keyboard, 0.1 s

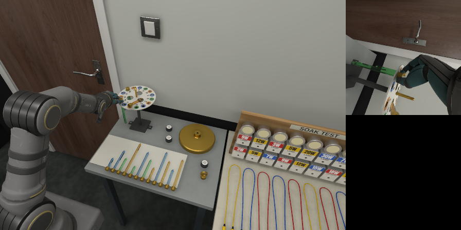R -235 638 763, 60 64 48, -57 -8 82, 0, tips 12 31 104, 13 55 105, 4 34 53. Base. Camera 847, 1 69 72, 100 -1 0

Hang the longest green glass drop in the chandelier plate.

> x1 thumb -2 -14 7 index -2 14 7
